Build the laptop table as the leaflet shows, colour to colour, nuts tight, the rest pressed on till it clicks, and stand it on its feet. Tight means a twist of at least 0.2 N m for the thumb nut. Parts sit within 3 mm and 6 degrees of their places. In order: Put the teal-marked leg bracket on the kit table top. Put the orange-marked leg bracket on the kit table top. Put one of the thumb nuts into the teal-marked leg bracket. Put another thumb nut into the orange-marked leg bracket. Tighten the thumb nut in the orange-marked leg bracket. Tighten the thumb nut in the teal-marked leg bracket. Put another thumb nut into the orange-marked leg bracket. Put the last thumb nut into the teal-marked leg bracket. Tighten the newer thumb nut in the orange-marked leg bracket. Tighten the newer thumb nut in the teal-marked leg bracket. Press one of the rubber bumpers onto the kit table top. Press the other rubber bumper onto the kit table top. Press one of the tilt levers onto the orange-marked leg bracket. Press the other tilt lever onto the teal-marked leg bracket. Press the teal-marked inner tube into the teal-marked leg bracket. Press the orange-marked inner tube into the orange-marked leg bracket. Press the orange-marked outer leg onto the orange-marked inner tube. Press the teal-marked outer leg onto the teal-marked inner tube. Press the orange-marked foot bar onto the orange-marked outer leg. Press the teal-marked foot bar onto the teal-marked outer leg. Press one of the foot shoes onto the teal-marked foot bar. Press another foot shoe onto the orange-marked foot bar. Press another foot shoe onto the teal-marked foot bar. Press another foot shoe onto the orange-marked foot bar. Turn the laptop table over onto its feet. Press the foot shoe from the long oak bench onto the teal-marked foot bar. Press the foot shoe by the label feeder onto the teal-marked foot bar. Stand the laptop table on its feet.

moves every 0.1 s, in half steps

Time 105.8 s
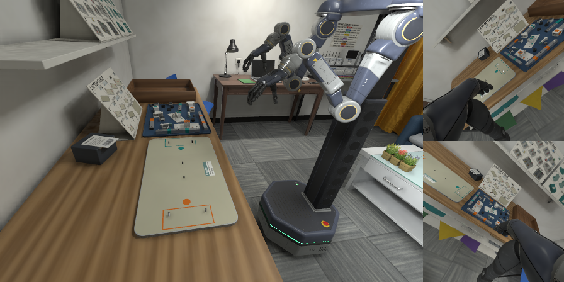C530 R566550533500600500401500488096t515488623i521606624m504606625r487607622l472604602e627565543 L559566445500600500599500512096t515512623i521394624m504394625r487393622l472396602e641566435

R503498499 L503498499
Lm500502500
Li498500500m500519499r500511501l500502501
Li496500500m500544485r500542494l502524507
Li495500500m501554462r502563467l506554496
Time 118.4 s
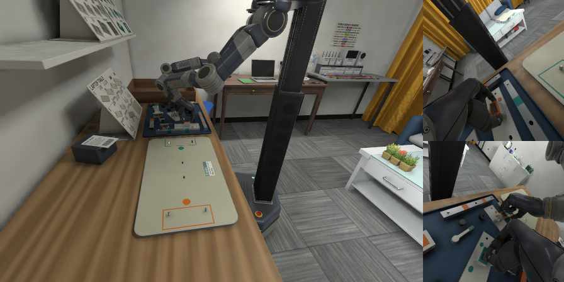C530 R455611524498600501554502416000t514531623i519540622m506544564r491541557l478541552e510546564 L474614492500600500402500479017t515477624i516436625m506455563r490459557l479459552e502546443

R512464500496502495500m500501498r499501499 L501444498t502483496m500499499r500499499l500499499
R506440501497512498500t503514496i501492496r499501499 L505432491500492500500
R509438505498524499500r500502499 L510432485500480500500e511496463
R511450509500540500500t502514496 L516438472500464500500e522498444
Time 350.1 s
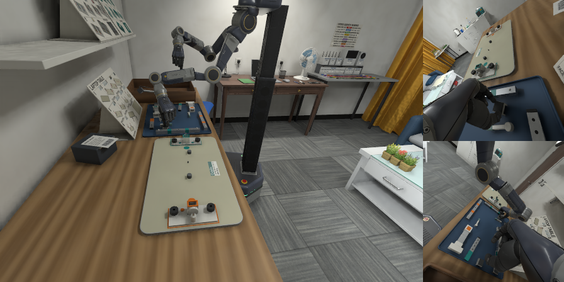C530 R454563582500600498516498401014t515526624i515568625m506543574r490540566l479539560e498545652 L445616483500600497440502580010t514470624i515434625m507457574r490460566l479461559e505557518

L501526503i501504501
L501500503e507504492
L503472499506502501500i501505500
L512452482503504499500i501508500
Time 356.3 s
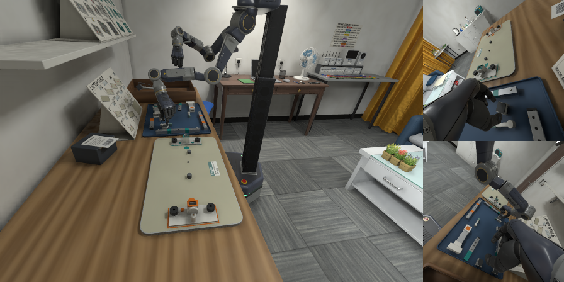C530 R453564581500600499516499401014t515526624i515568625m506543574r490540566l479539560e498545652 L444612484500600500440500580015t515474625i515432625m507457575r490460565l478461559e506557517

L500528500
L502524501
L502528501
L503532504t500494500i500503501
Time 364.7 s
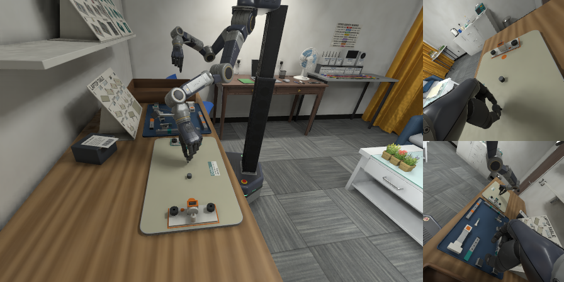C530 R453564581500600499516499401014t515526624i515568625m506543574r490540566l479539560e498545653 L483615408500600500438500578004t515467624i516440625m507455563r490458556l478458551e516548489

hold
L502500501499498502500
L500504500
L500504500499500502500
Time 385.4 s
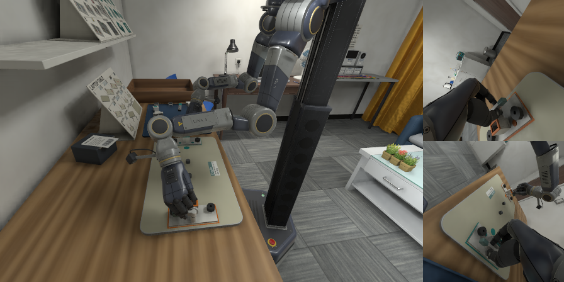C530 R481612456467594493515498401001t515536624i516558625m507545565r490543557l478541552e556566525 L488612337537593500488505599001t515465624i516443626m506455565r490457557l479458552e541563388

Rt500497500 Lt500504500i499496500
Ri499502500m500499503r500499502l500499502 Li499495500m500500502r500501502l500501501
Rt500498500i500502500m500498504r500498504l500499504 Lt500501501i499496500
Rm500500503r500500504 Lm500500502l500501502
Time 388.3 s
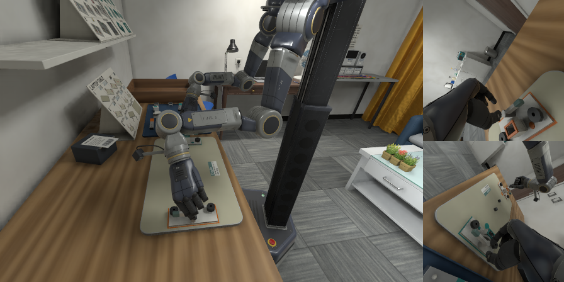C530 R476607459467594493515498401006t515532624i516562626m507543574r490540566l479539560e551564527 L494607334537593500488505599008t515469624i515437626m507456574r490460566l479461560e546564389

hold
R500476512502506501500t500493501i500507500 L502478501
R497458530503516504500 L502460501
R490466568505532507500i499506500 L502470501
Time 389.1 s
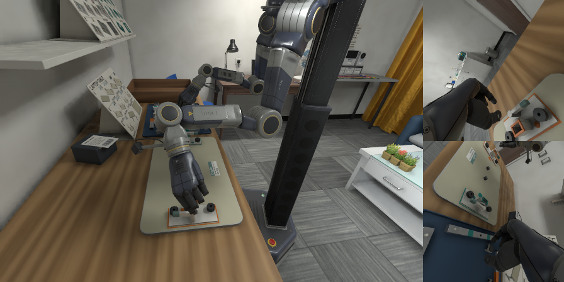C530 R470599486460590516472505404016t515525625i515569626m507543574r490540566l479539560e567568522 L494601334537593500488505599008t515469624i515437626m507456574r490460566l479461560e545564388

R476500617512550511500
R476502617512550511500
R476504617510550510500
R474506616509550512500
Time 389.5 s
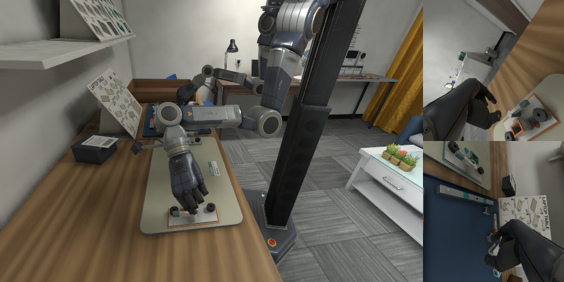C530 R464600516465584541433508426016t515525625i515569626m507543574r490540566l479539560e572568518 L494602334537593500488505599008t515469624i515437626m507456574r490460566l479461560e545564388

R474510616511550513500
R474512616512550511500
R474512613512550511500
R474514609511548513500e475496529
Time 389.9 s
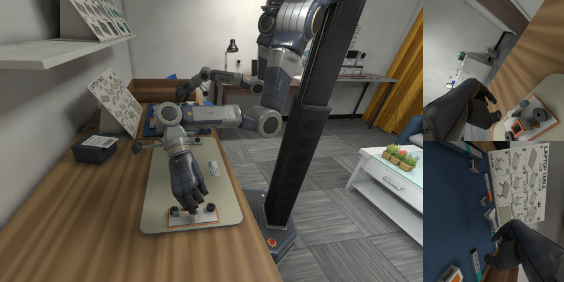C530 R458602542478578559410506457016t515525625i515569626m507543574r490540566l479539560e569568520 L494601334537593500488505599008t515469624i515437626m507456574r490460566l479461560e545564388

R475516603509544512500
R477516595509542509500
R479520582509538509500
R486532554507526508500
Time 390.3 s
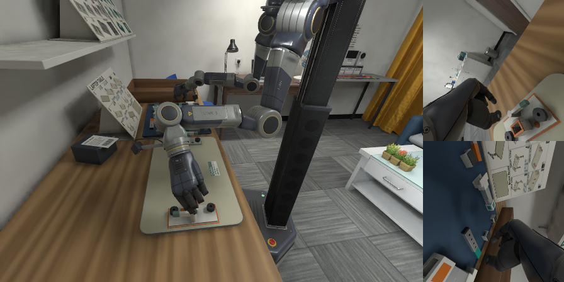C530 R454607563492573568401501487016t515525625i515569626m507543574r490540566l479539560e562567526 L494601334537593500488505599008t515469624i515437626m507456574r490460566l479461560e545564388

R495542525504512505500
R501528507501504503500
R501508503
hold
hold
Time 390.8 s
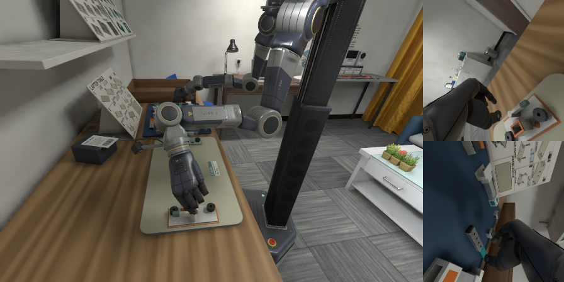C530 R453612565493572569400500490016t515525625i515569626m507543574r490540566l479539560e560566527 L494601334537593500488505599008t515469624i515437626m507456574r490460566l479461560e545564388

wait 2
R501498498
L501500498
R500500500
hold
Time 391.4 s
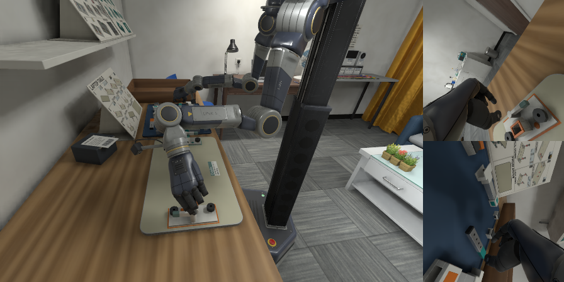C530 R453612564493572569400500490016t515525625i515569626m507543574r490540566l479539560e560566527 L494602334537593500488505599008t515469624i515437626m507456574r490460566l479461560e545564388

L502498501
hold
R502506501
R499520502500502500500
R499528502
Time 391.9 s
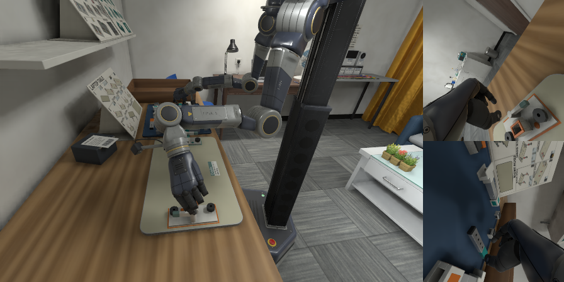C530 R453614565494572569400500491016t515525625i515569626m507543574r490540566l479539560e559566527 L494602334537593500488505599008t515469624i515437626m507456574r490460566l479461560e545564388

R500532500
R502530501
R502524501
R503514499t500508500i500494500
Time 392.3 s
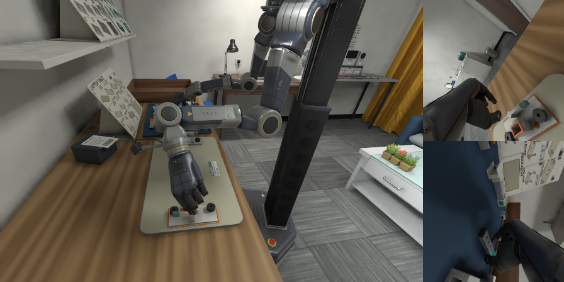C530 R452621565494572569400500491016t515525625i515569626m507543574r490540566l479539560e558566528 L494602334537593500488505599008t515469624i515437626m507456574r490460566l479461560e545564388

R503506499
Ri501494500
R503502502t501507499i501493499
R503486502t501502499i501492499
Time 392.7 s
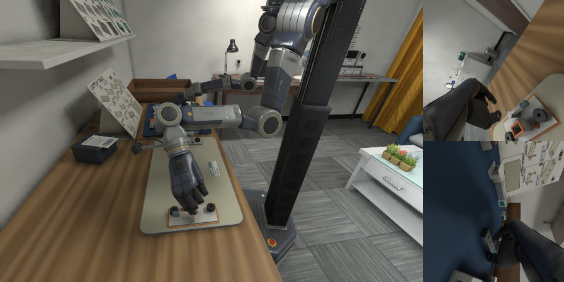C530 R452621564493572569400499491007t514531625i515565626m507543574r490540566l479539560e558566528 L494602334537593500488505599008t515469624i515437626m507456574r490460566l479461560e545564388

R503454502501500498500t501506498i501494498
R504434489494500499500t501511497i501491497m500500497r500500498l500500498
R511440460483500497500i501493498r500500497
R517452432472500496500t501512497i501491498m500500497l501500497
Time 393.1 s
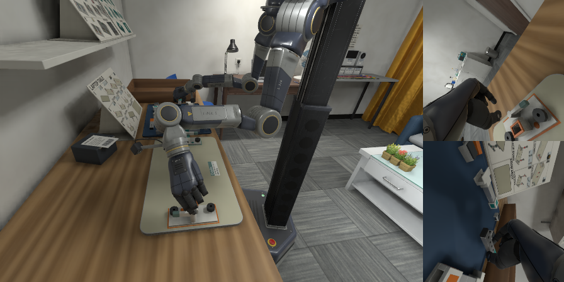C530 R453610560494576565400500491006t515532625i515563626m507544572r490540564l479539558e560566526 L494602334537593500488505599008t515469624i515437626m507456574r490460566l479461560e545564388

R520462406459498496500t501513496i502489497m500500497r500500497
R523468392453498494500t501513496i502486496m500500497r500500497l501501497
R524466387454498493500t502515495i503484495m500500497r500500497
R525464388456500494500t502516495i503483494m500500497r500500497l500500498
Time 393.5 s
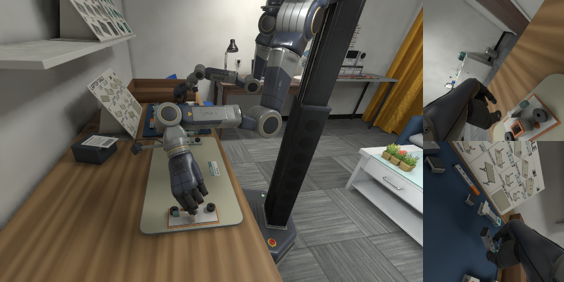C530 R458603536497593537401501489005t515533624i515564626m507544569r490540560l479540555e562567524 L494602334537593500488505599008t515469624i515437626m507456574r490460566l479461560e545564388

R525466388456500494500t502517495i503482494m500500497l500500498e499498502
R525466388456498494500m500500497r500501497l500500498
R524464390456500494500t502517494m500500497l500501498
R524468387454500493500
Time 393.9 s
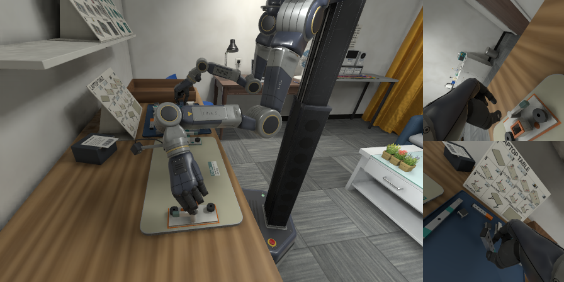C530 R464595510501600505401501488005t515533625i516563626m507544565r491541557l479540552e563567523 L494602334537593500488505599008t515469624i515437626m507456574r490460566l479461560e545564388

R524470387454498493500m500501498r499501499l500501499
R525472388456498494500
R525476388455500495500
R525482388453500494500r500502499l500501499
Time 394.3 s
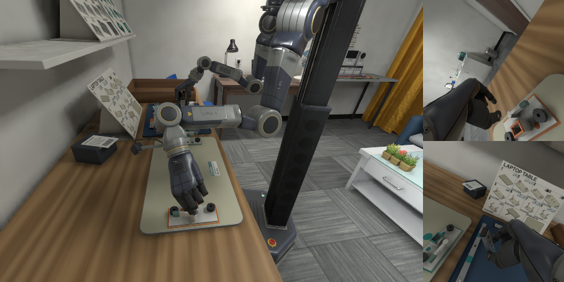C530 R469589483505595470401501486006t515533624i516563626m507545563r490542556l478541551e563567521 L494602334537593500488505599008t515469624i515437626m507456574r490460566l479461560e545564388

R526488387453498494500
R525496386453498494500
R525506386451498493500
R521520409459500496500
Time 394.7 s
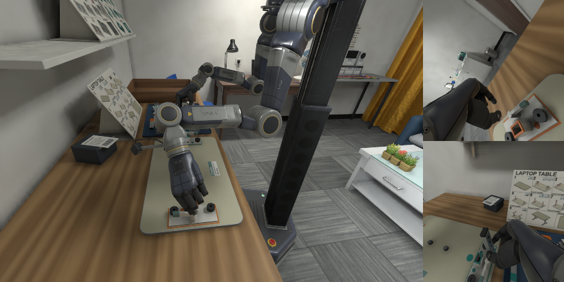C530 R475588456511578439401501484006t515533624i516563626m507545563r490543556l478542551e566568518 L494602334537593500488505599008t515469624i515437626m507456574r490460566l479461560e545564388

R514540446474500497500
R507538479487500499500
R505520496
Rt502514495i502485495
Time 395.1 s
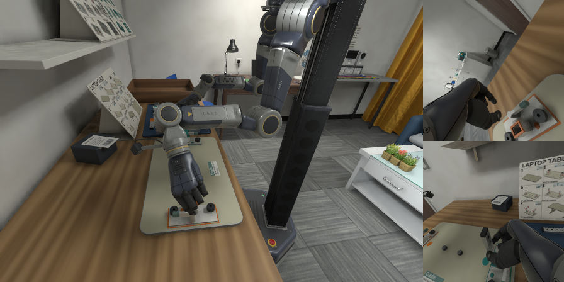C530 R476594448512570429401501484006t515533624i516563626m507545563r490544556l478542551e569568517 L494602334537593500488505599008t515469624i515437626m507456574r490460566l479461560e545564388

Rt502509497i501490497
Rt501508498i500492498
Rm500500501r500499501l500500501
Ri501492498
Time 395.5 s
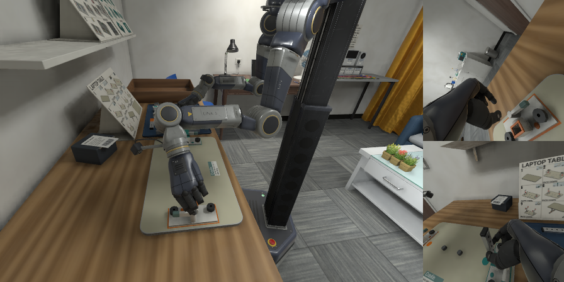C530 R476594448512570429401500484007t515532624i515563626m507545563r490543556l478542551e569568517 L494602334537593500488505599008t515469624i515437626m507456574r490460566l479461560e545564388

R503500504499504502500
R504502505498512503500
R506502506499514502500
hold
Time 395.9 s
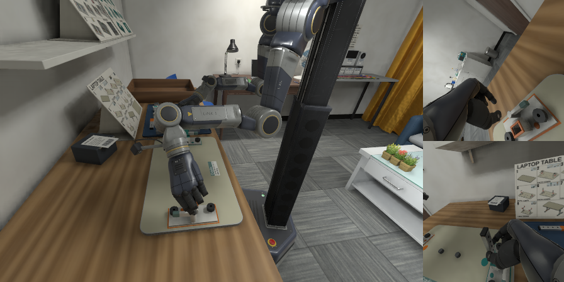C530 R477595449506569428400499491007t515532624i515564626m507545563r490543557l478542551e573568516 L494602334537593500488505599008t515469624i515437626m507456574r490460566l479461560e545564388

hold
hold
R502500501496500503500
R503502502
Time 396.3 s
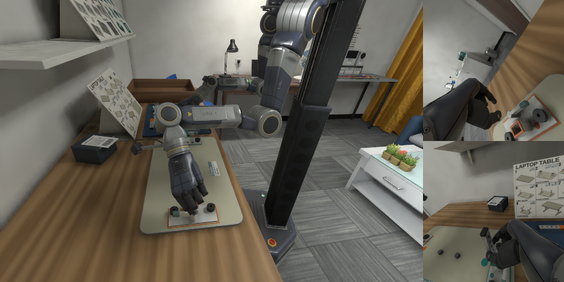C530 R477595448505569427400498491007t515532624i515564626m507545563r490543557l478542551e573568516 L494602334537593500488505599008t515469624i515437626m507456574r490460566l479461560e545564388

R503504504499498502500
R502506501
R502506501
R503506502
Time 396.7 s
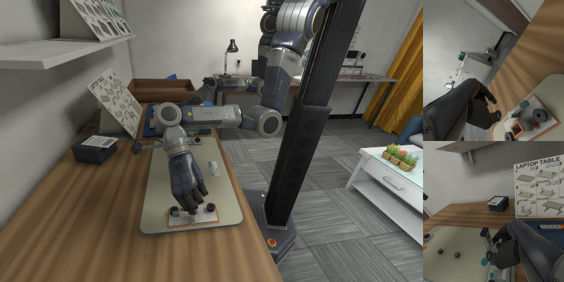C530 R477596449506568427401498490007t515532624i515564626m507545563r490543557l478542551e573568516 L494602334537593500488505599008t515469624i515437626m507456574r490460566l479461560e545564388

R503508502
R502506501
R502502501
hold
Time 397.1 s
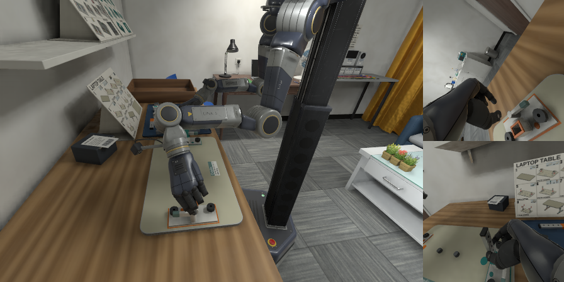C530 R477598449506568427401498490007t515532624i515564626m507545563r490543557l478542551e574568516 L494602334537593500488505599008t515469624i515437626m507456574r490460566l479461560e545564388

hold
R501516503499498502500t501511497i502488496
R501530503499494502500t501512497
R501526503m500500499r500501499
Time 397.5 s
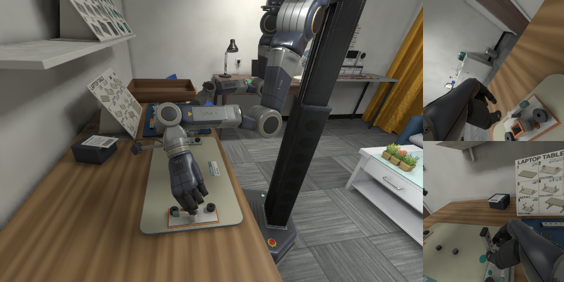C530 R477602449507568427401497488007t515532625i515563625m507545563r490543557l478542551e573568516 L494602334537593500488505599008t515469624i515437626m507456574r490460566l479461560e545564388

R502516501
R503512499
R504512497
Rt499515496i502486496l501500499
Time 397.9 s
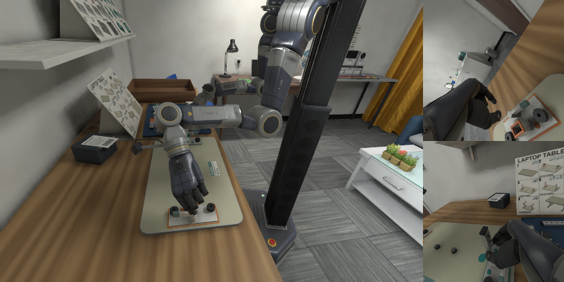C530 R476604449507568427401496488006t516532625i516563625m507545563r490543556l478542551e572568516 L494602334537593500488505599008t515469624i515437626m507456574r490460566l479461560e545564388

Rt499518494i502484495
R503502499t500520493i503482494
R503496502t500522492i504480493
R503492502t501524491i504477491
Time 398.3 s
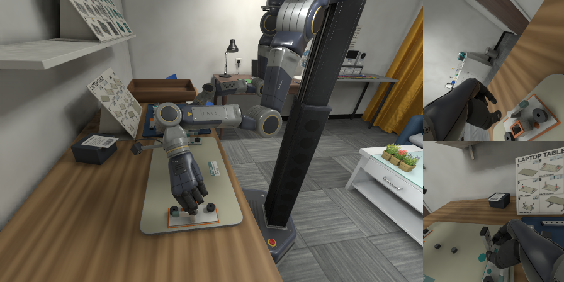C530 R477603449507568427401497488006t515533625i516563626m507545563r490543556l478542551e573568516 L494602334537593500488505599008t515469624i515437626m507456574r490460566l479461560e545564388

R502490501t501525490i504476490
hold
hold
hold
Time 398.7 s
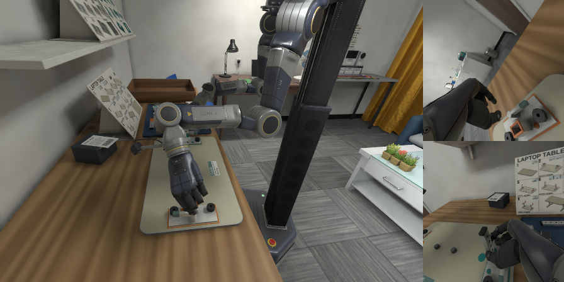C530 R476603449507568427401498488006t516532625i525562626m507545563r490543556l478542551e573568516 L494602334537593500488505599008t515469624i515437626m507456574r490460566l479461560e545564388

hold
Rt502525490i495476489
hold
hold
